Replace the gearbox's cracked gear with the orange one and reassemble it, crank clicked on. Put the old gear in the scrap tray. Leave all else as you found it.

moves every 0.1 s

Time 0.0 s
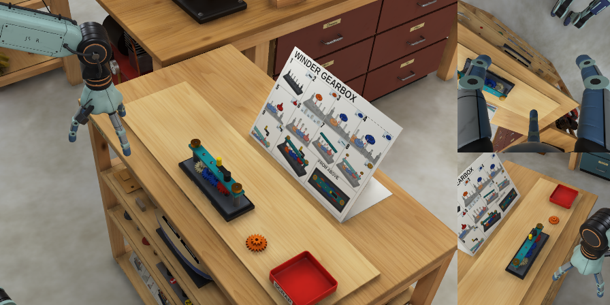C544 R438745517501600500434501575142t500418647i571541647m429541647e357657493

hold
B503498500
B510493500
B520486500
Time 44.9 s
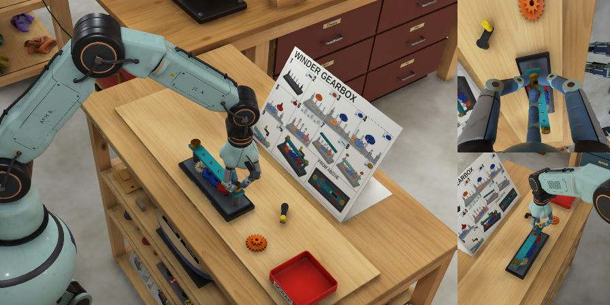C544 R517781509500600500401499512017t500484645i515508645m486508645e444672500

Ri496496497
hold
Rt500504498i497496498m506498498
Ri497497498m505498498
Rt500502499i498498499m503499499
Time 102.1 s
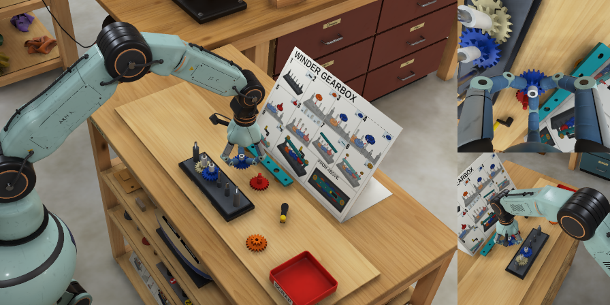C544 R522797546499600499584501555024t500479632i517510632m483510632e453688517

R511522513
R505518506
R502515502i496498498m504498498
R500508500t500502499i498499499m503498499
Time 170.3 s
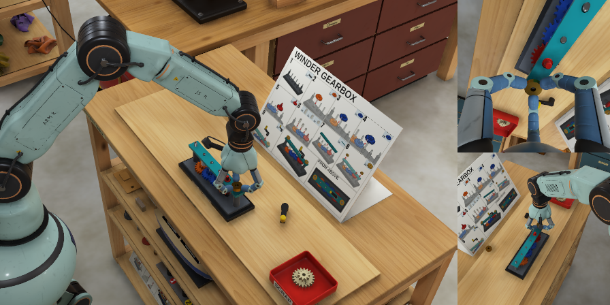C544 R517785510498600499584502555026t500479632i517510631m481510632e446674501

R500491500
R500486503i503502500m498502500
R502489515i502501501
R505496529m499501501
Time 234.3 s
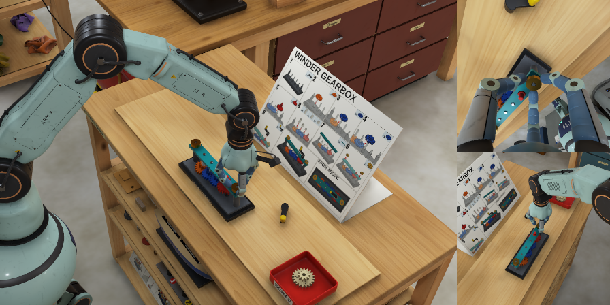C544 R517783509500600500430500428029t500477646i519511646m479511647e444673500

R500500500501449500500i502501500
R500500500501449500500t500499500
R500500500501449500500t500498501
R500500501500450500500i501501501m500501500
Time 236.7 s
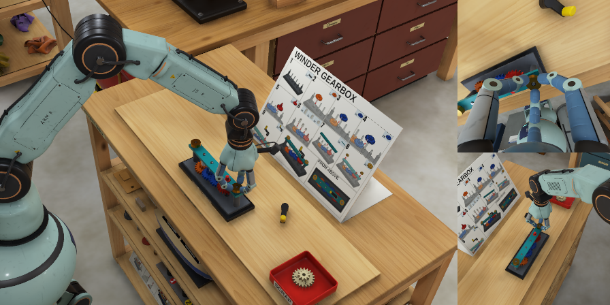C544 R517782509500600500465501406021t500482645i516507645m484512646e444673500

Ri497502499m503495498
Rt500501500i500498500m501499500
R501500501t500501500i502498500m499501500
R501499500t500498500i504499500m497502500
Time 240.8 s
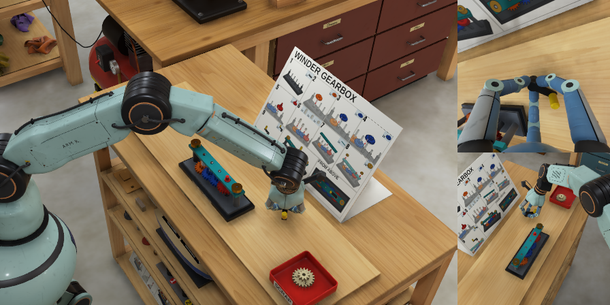C544 R549798508509592538483539409013t500486644i512506643m487508644e467699489

R500474500
R500473500
R500474500500498500500
R497479501498490497500
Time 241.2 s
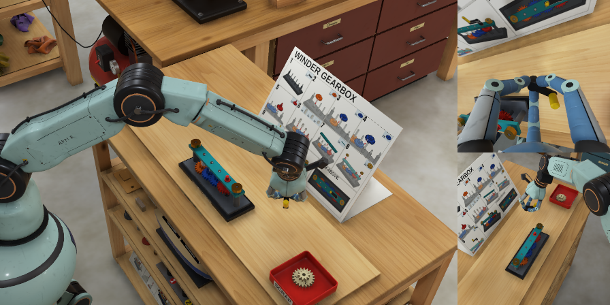C544 R549788508509592538484539409013t500486644i511506643m487508644e464694489

R494485502496480492500
R491490503494467488500
R488493503493456485500
R484495504492452485500
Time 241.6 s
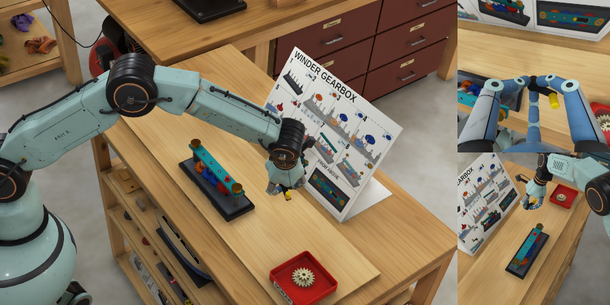C544 R546781509508594533534529410013t500486644i511506643m487508644e460688491

R482495505492452485500
R482495505493451486500
R483496505493450487500
R484497504492449487500
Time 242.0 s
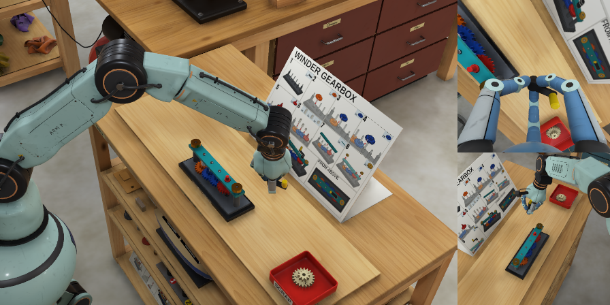C544 R538779511506596527590506457013t500486644i511506643m487508644e455682494

R484497504493449488500i469483473m530481474
R484496505493449489500
R484497504493448490500
R484497505493448491500
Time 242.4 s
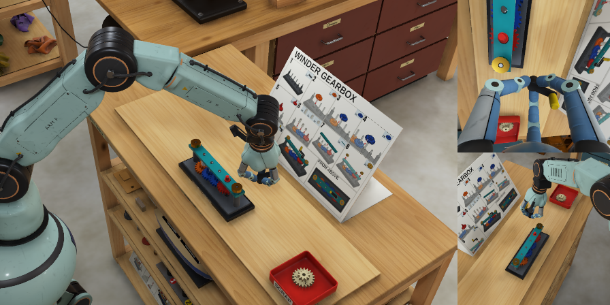C544 R531778513505598520593488534013t500486644i511507643m487508644e450677496

R484497505493449492500
R484496504494449493500
R483497504494448494500
R484497504494448495500
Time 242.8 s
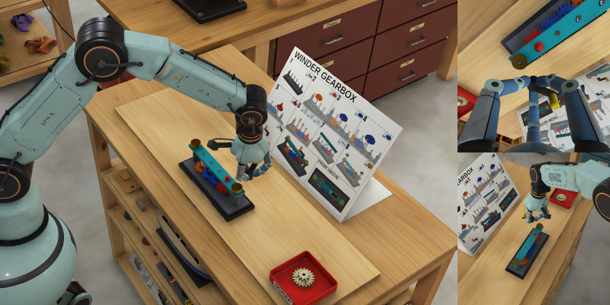C544 R523777515503599513540487591013t500486644i511507643m487508644e445673499

R484496505494448496500
R483497505495448497500
R482498505495449497500
R483499505495449498500
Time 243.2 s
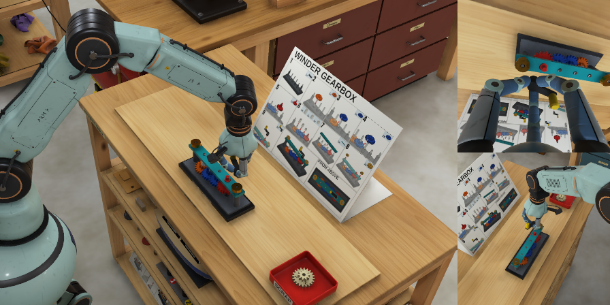C544 R517776516501600507472494596013t500486644i511507643m487508644e440670501

R486501504495451500500
R491504503497461500500
R494506501498475500500
R497504500499488500500
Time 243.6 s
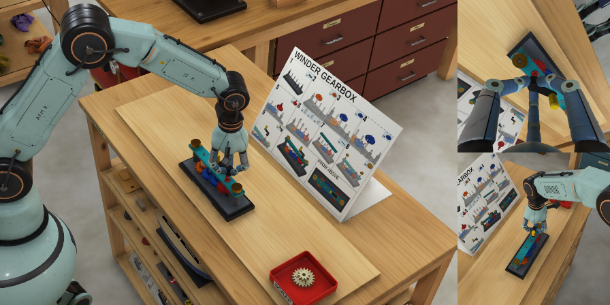C544 R511777518500600500418500557013t500486644i511507643m487508644e438669503

Rt500526482m530481475
R500500500500499500500
hold
hold
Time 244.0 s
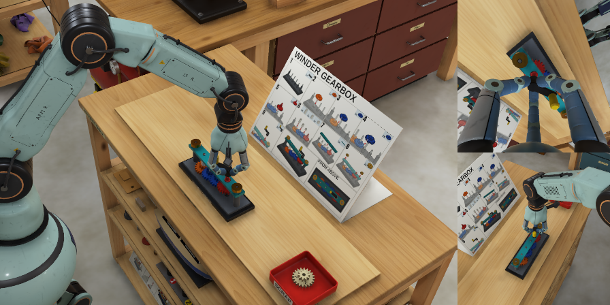C544 R511777518500600500415500553013t500486643i511507643m486508644e438669503

R499503500499502499500
R498507501498504497500
R498508501
R500508500
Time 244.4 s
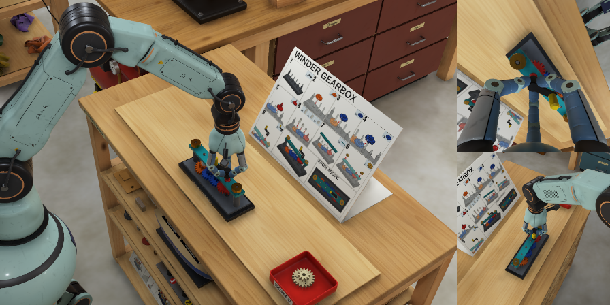C544 R511779518503600498417503556013t500486643i511507643m486508644e438669504

R500508499
R500507499
R500505500
R500505500
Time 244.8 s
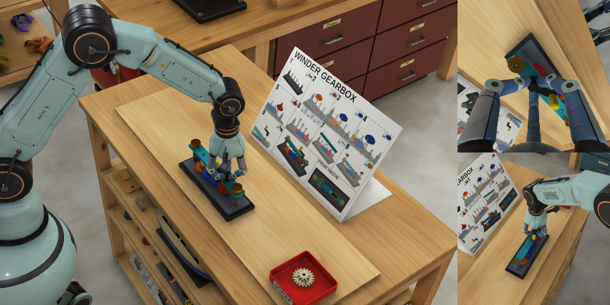C544 R511782518503600498417503556013t500486643i511507643m486508644e439670504

R500507500
R500508500
hold
hold
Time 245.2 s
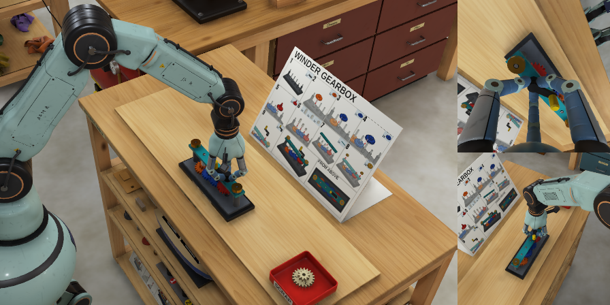C544 R511783518503600499417504556012t500486643i511507643m486508644e439670504

R500503500
R500500500
R500498500
R500496500
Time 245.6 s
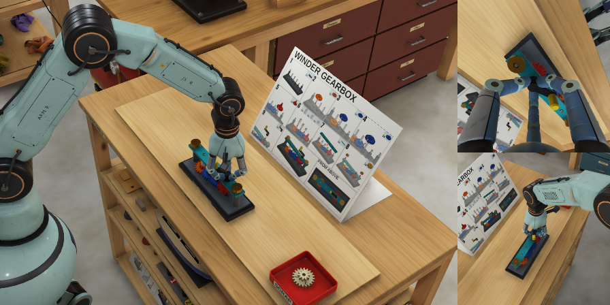C544 R511782518503600498417503556012t500486643i511507643m486508644e439670504

R500496500
hold
hold
hold
R500502499
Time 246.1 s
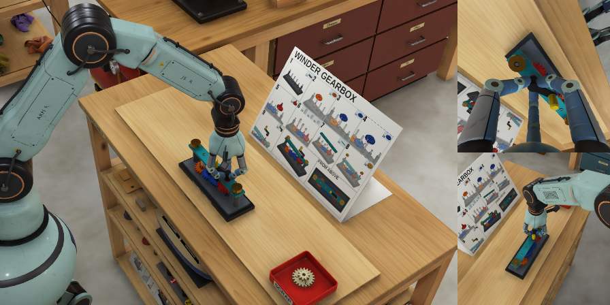C544 R511781518503600498417503556012t500486643i511507643m486508644e439669504

R500504499t500520488i476485482m524485483
Rt500507497i491494495m509494496
Rt500499500i501500500m499500500
Rt500497500i502502500m498501500
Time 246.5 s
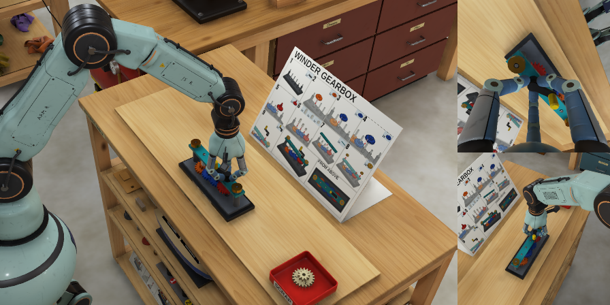C544 R511782518503600498417503556016t500484644i512508644m485509645e439670504

Ri502502500m498502500
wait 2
Rt500499500i502501500m498501500
Rt500496502i505502502m497501501
R500499500t500495502i506502502m496502501
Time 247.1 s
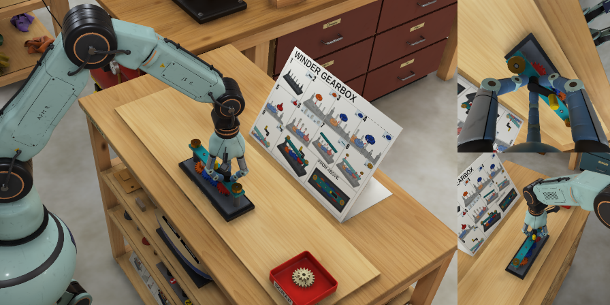C544 R511782518503600498417503556023t500481644i516510644m482511645e439670504

R500497500t500495502i505502502
R500491500i503501501m498501501
R500484500t500498501i502501501
R500477500
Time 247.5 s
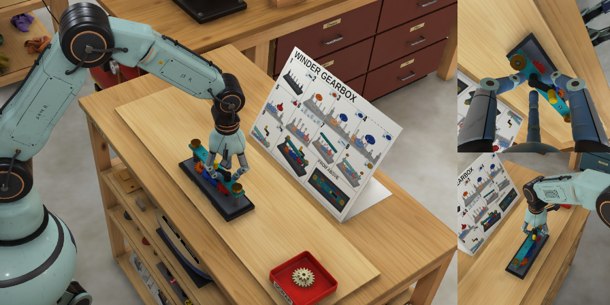C544 R511779518503600498417503556031t500476646i520512646m479512646e437668504

R499472499t500493500i506503500m495503500
R493471496t500482500i516509500m484509500
R486472491t500483500
R474474483i511506500
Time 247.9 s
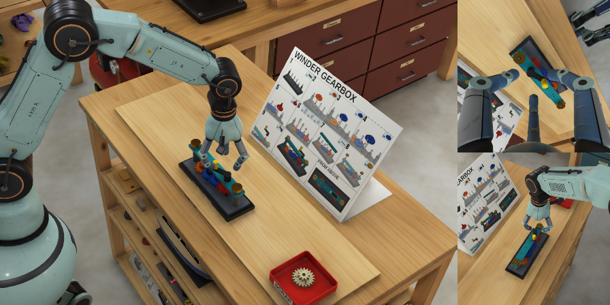C544 R508766516503600498417504556060t500461647i532519647m467519647e430663501

R465477476i505503500
R463479474
R467482477
R475486483
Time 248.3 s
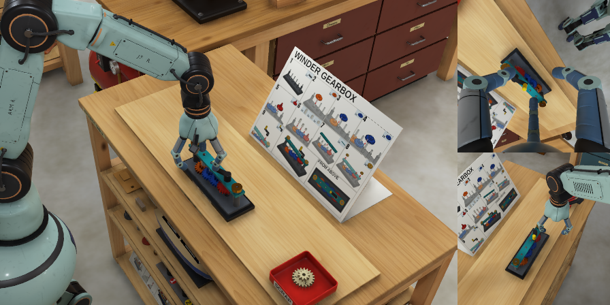C544 R492756506504600499417504556069t500457647i537521647m463521647e413655496

R484491490
R492496495
hold
hold
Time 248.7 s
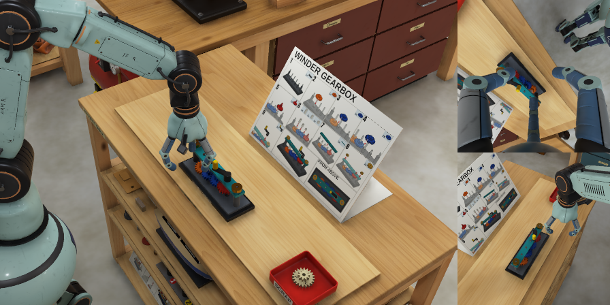C544 R488754503503600498417504556070t500457647i537521647m463521647e408653495

hold
hold
hold
hold
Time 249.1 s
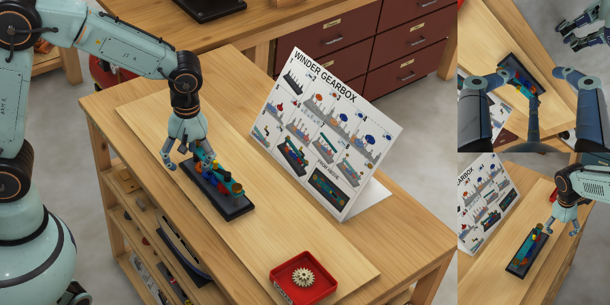C544 R488754503503600498417503556070t500457647i537521647m463521647e408653495

hold
hold
hold
hold
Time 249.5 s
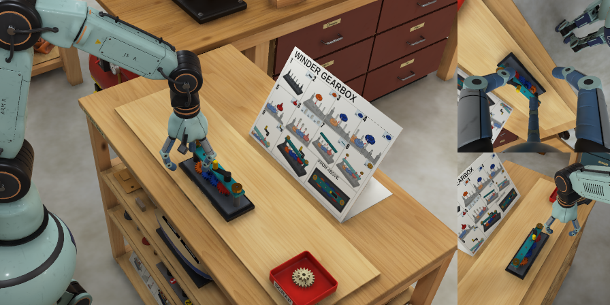C544 R488754503503600498417503556070t500457647i537521647m463521647e408653495

done
